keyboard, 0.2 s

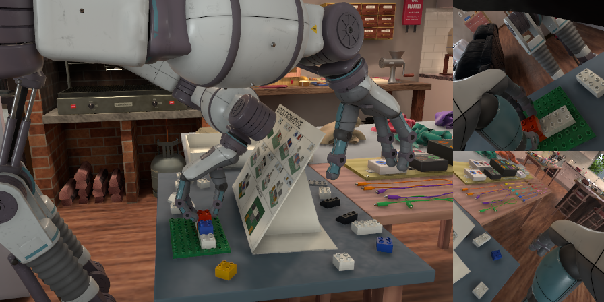R 245 211 684, 1 100 0, 91 -1 41, 119, tips 21 -14 152, 30 130 154, 6 130 155. L -61 383 884, 1 100 0, 98 -1 20, 26, tips 21 -35 153, 34 -80 155, 9 -81 154. Base. Camera 1224, 0 26 97, 100 2 0

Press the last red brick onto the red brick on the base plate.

L> f1 s1 x15
